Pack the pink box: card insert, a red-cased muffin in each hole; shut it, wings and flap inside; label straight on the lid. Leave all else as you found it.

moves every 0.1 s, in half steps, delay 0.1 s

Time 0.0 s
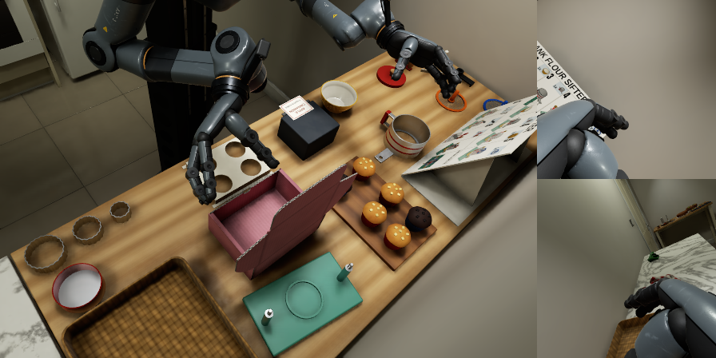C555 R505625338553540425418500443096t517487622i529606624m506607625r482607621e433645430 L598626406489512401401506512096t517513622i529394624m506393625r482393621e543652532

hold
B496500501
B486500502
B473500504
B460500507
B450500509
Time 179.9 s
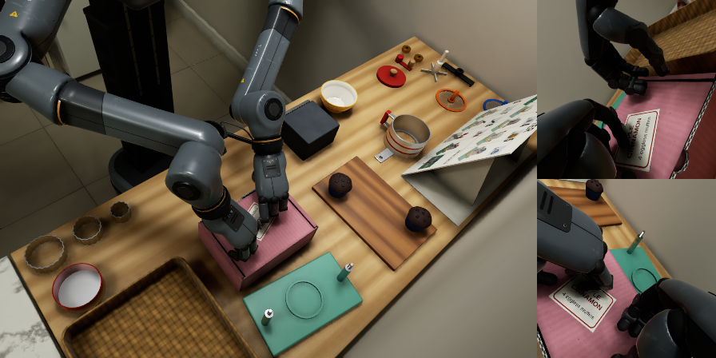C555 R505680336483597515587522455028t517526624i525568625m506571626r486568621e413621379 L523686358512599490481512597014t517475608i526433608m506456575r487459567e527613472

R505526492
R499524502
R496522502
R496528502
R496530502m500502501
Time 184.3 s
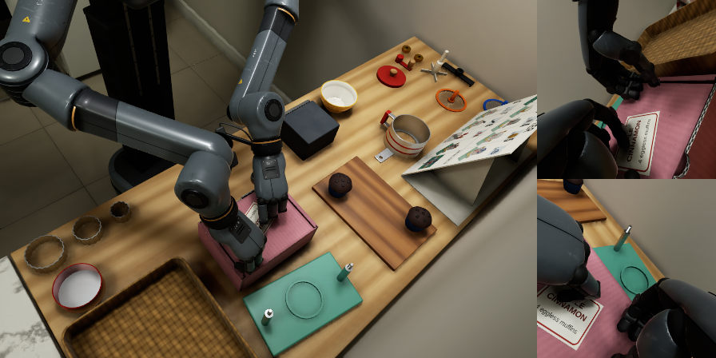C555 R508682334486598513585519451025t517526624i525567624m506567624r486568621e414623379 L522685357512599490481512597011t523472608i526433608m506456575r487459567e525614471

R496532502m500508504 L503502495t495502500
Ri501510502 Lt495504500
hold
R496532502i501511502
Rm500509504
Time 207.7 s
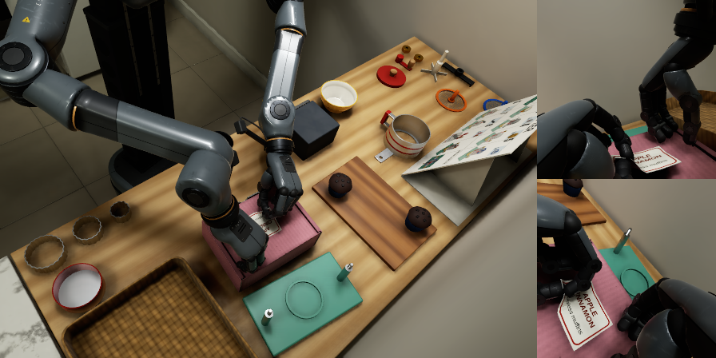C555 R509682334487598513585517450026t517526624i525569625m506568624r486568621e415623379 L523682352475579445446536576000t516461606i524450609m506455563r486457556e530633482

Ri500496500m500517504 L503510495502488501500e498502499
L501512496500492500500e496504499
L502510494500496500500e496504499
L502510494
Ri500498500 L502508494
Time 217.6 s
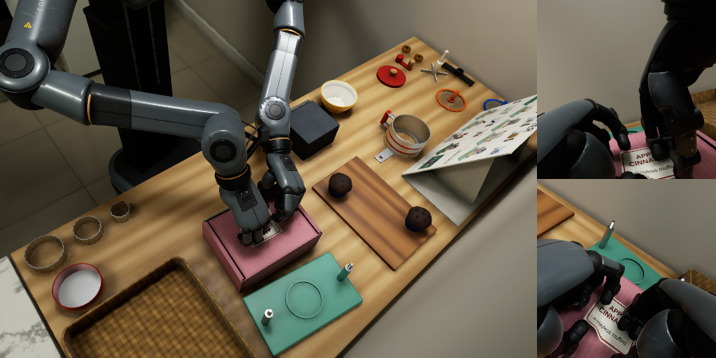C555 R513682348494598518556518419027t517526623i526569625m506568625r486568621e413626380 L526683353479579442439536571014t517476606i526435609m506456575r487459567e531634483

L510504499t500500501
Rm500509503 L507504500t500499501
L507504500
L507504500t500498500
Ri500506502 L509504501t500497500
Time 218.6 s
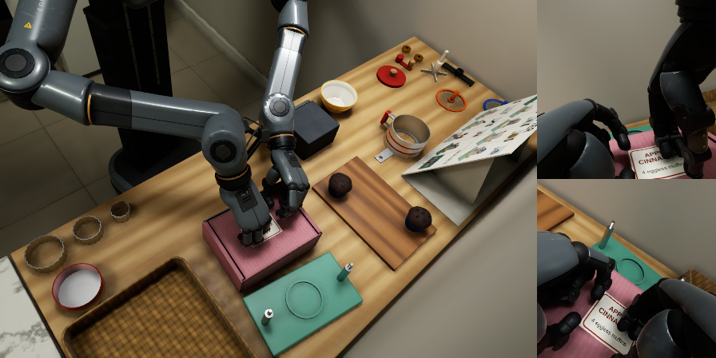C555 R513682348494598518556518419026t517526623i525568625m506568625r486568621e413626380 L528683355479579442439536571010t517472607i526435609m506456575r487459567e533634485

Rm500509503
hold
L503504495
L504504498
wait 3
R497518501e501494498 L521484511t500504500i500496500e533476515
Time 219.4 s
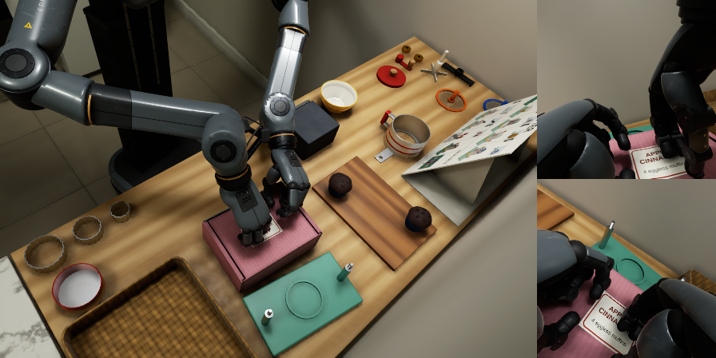C555 R513682348494598519556519419026t517526623i525569625m506568625r486568621e413626380 L528683356479579442440536571010t517472607i526435609m506456575r487459567e534634486

R497504501508500503500 L541462532
R502490497i500504500m500508503 L556448546t500504500i500496500
R508480496506500499500 L552446556
R523480498505502496500i500498499 L550442562
R536488500502502497500i500496499m500494498 L548444565e555444565
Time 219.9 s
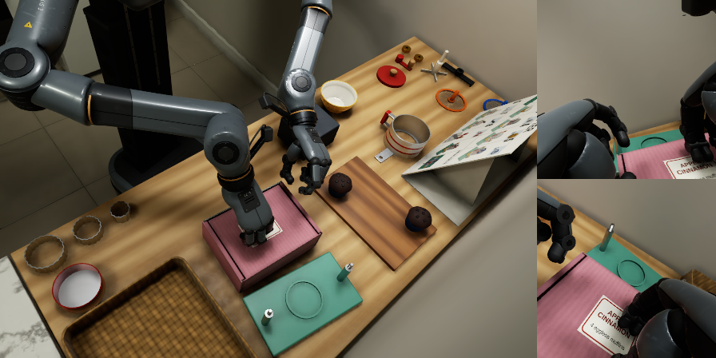C555 R516678348495597523555522419032t517526623i526572625m506577628r486568621e415624379 L542668370479579442439536571016t517476607i526431609m506456575r487459567e551623499

R543498504i500496499m500492497 L546448561
R538508504i500497500 L540458552
R521524502 L524478530
R503534499 L506494509
R497528498m500499500
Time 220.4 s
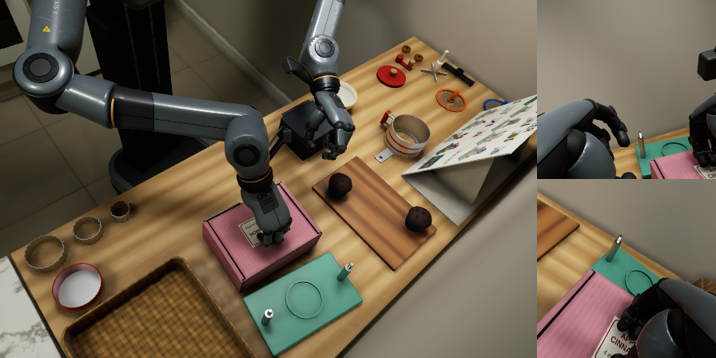C555 R523682348495597523555521419025t517526624i525567625m506568624r486568621e422627380 L549661379479579442439536571016t517476607i526431609m506456575r487459567e558614510

R496516499
R494498501i500502500 L501502498
R492480504m500502501
R487478516
R480490530
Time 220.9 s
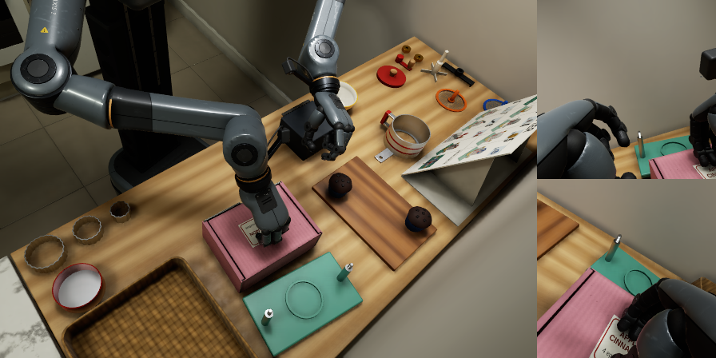C555 R521679351495597523555522419026t517526624i525568624m506568625r486568621e420626380 L549661378479579442439536571016t517476607i526431609m506456575r487459567e558614510

R483516522
R495532508
R502528501
hold
R501496503r500501500 L503502499
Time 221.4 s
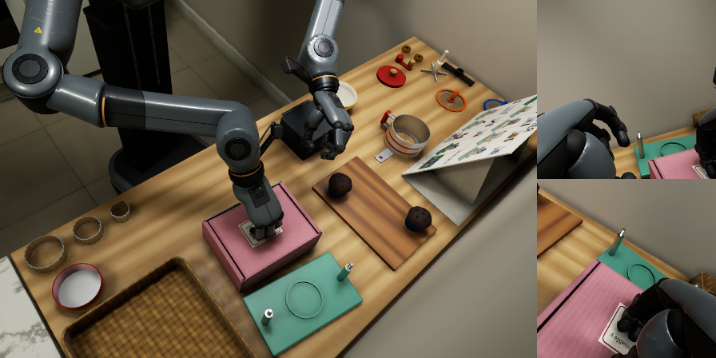C555 R519682352496597522555521419024t517526624i525567624m506566624r486568621e418628381 L548661379479579442440536571016t517476607i526431609m506456575r487459567e558614510

R498478506
R491476518m500502501
R481490528m500501500e475488498
R482516520m500499500 L497498501
R493532507
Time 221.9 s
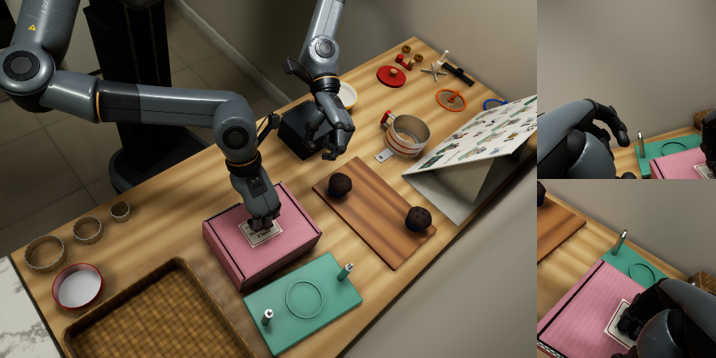C555 R516680357496597523555521419026t517526624i525568624m506569625r486568621e414626380 L549661379479579442439536571016t517476607i526431609m506456575r487459567e558614510

R500528500m500499500
R501516498
Ri500501501m500503501
R499514502i500502501m500504501
Rm500505501 L501502498
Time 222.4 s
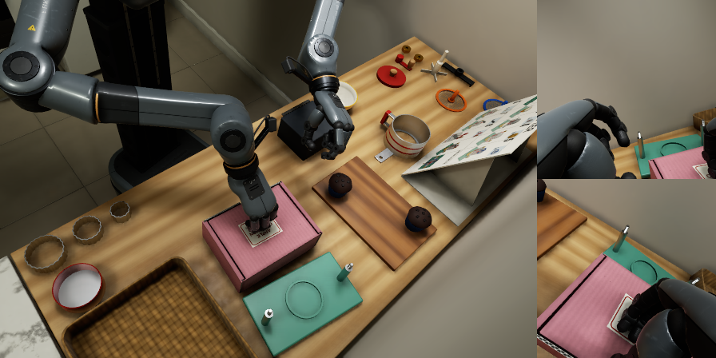C555 R517682356496597522555520419024t517526624i525566624m506566624r486568621e415627381 L548661379479579442439536571016t517476607i526431609m506456575r487459567e558614510

Ri500503501m500505502
Rm500505502r500502501
Ri500504501m500505502
L503500499
Rm500506502 L502500501
Ri500504501r500502500
hold
Ri500505501m500506503
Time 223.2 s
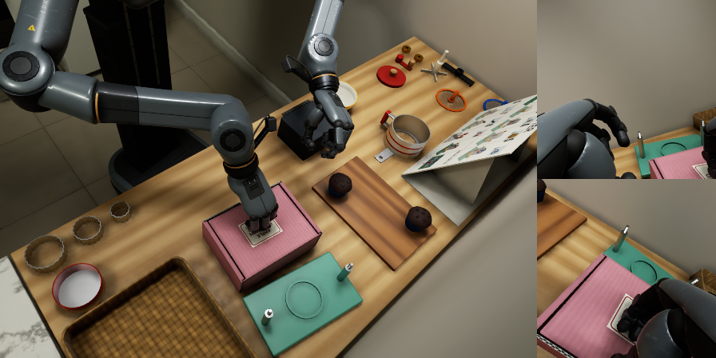C555 R517682356496598522555520419024t517526624i525567624m506567624r485569621e415627381 L548660379479579442439536571016t517476607i526431609m506456575r487459567e558614511

hold
R497502501t500495500i501510501m500511502r499506500
R494472498503500499500t500490500i502517501m500519502r499510500
R475446491498504492500i501516500m500519501
R432436479492514480500i500504499m500506499r500504500
R398444474486520470500i500496499m500496499 L496496502
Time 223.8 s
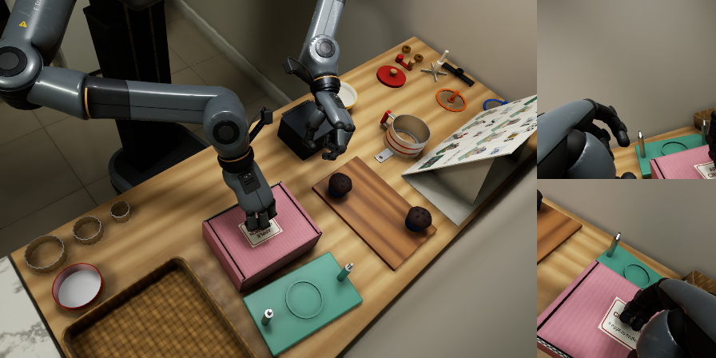C555 R508672353507598518551512415050t517516624i527582625m506584625r485578621e404622380 L549661379479579442439536571016t517476607i526431609m506456575r487459567e558614511

R388450470484520466500m500493499e361414533
R400456473485518469500
R438472481490512479500
R472488491497506491500m500499500e472452517
R488494492499504494500e487464508
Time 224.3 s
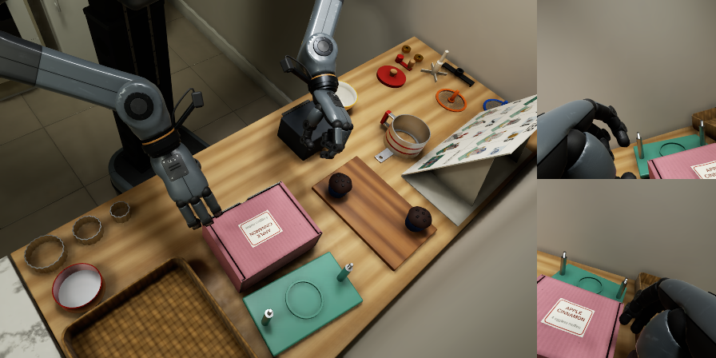C555 R490664348529596507541494409046t517516624i526578624m506578625r485578621e379602388 L549661379479579442439536571016t517476607i526431609m506456575r487459567e558614511

R487494494498504496500 L504502501
R483494493498504496500
R480494494499504494500 L496498499
R480494494497504493500
R484494495496502495500 L500500500
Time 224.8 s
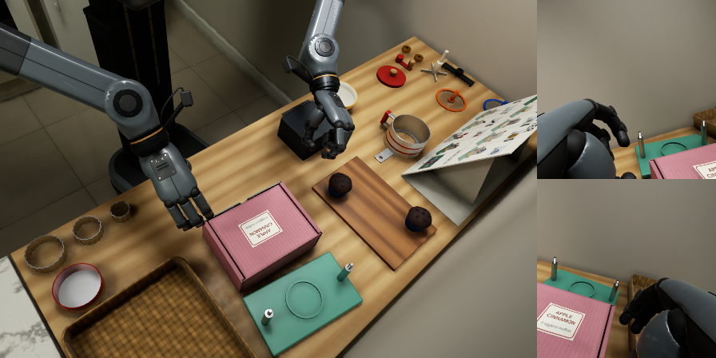C555 R486662346533594504538491408046t517516624i526578624m506578625r485578621e377593391 L549660379479579442439536571016t517476607i526431609m506456575r487459567e558614511

R484494495498502496500
R482492491498504496500e498466511
R481492492496504495500e497472512
R485494497499502494500e495482511
R487498501499502494500e486506510
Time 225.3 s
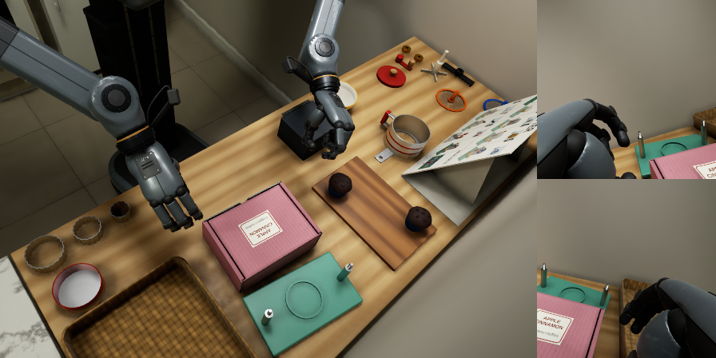C555 R482660345537593501536487407046t517516624i526578624m506578625r485578621e376585394 L549661379479579442439536571016t517476607i526431609m506456575r487459567e558614511

R486494496499502494500
R472490496496504492500
R447484501493510486500e427578550
R437482504493510486500
R460488503496506492500
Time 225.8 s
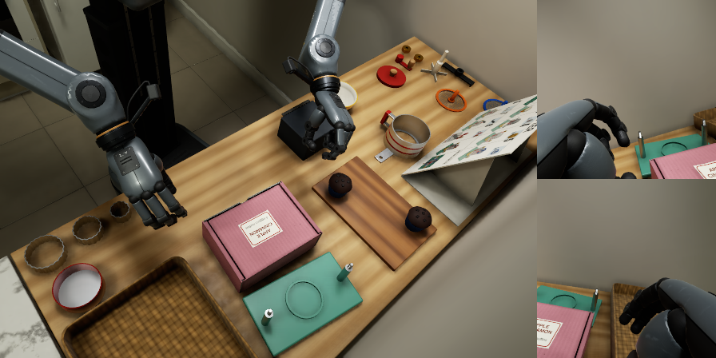C555 R472656344546588494528479406046t517516624i526578624m506578625r485578621e362599403 L548660379479579442439536571016t517476607i526431609m506456575r487459567e558614511

R490498501499502497500
hold
hold
hold
hold
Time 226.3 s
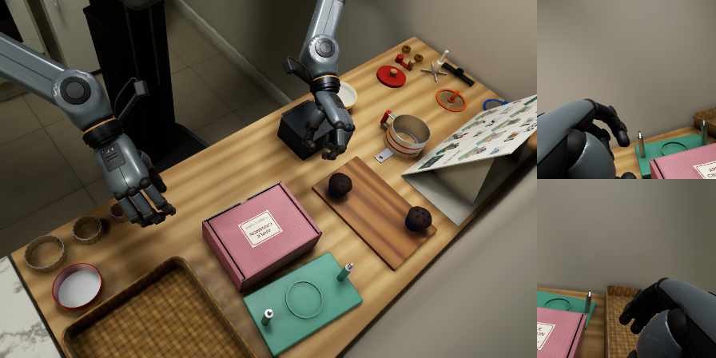C555 R472657344547588494528479406046t517516624i526578624m506578625r485578621e361601405 L549661379479579442439536571016t517476607i526431609m506456575r487459567e558614511

R498496503
hold
R501500503
hold
hold
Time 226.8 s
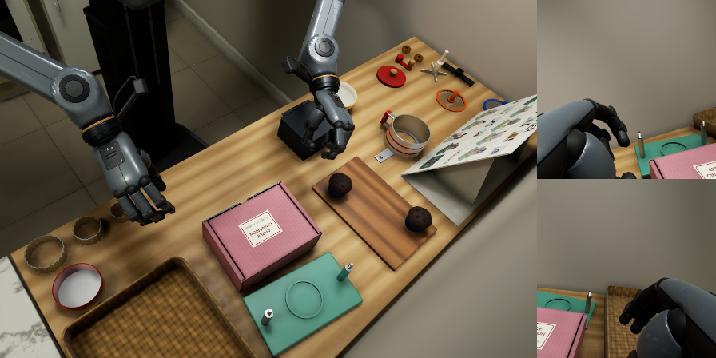C555 R472656345547588494528479406046t517516624i526578624m506578625r485578621e360601405 L549661379479579442439536571016t517476607i526431609m506456575r487459567e558614511

hold
Re501514503
Re495534508
Re495544508
Re498540506
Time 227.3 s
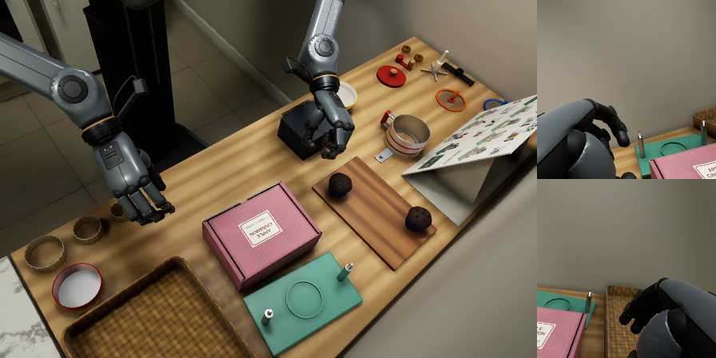C555 R472656345547588494528479406046t517516624i526578624m506578625r485578621e359606406 L549661379479579442439536571016t517476607i526431609m506456575r487459567e558614511

hold
hold
hold
R541510503504494512500t500504500i500496500m500496500r500496500
R579518507509486523500t500510500i499491500m500495500r501490500
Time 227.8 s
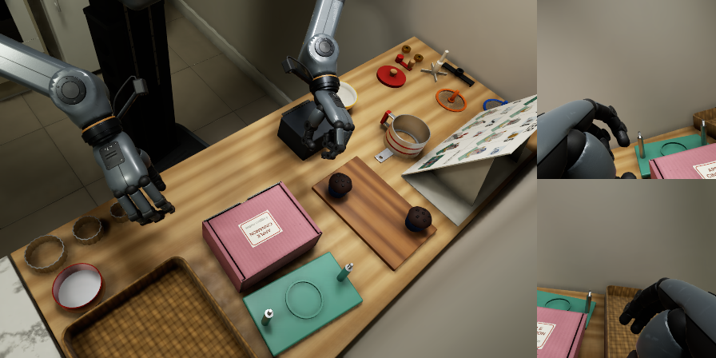C555 R474657345544590496530481406044t517516624i526577624m506577625r485577621e362606403 L548660379479579442440536571016t517476607i526431609m506456575r487459567e558614510

R576514504508488524500t500505500i499494500m500495500r500495500
R544508498505494518500t500504500i500496500m500495500r500495500e563428458
R527502499502496511500t500503500i500497500m500495500r500497500e535486475
R523502501502496508500t500502500i500499500m500500499e524528478
R528506501503494509500t500504500i500498500m500500499e521554478
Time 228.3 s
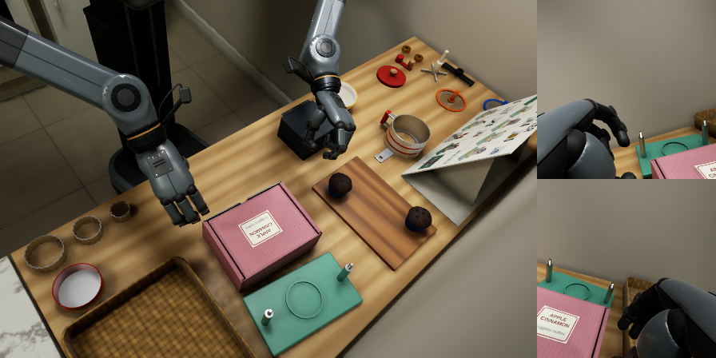C555 R487660346530596503539491408029t517524624i526569624m506570624r485569621e378594390 L549661379479579442439536571016t517476607i526431609m506456575r487459567e558614511

R532510502505494510500t501500500i500501500m500500501e523566479
R541512503506494513500t500503500i500499500m500498501e530574479
R565516502507490522500t500500499m500499500e572598466
R593524508511484531500t500502500e618604458
R612526511512482537500t500499500m500499500e651574460 L502500501
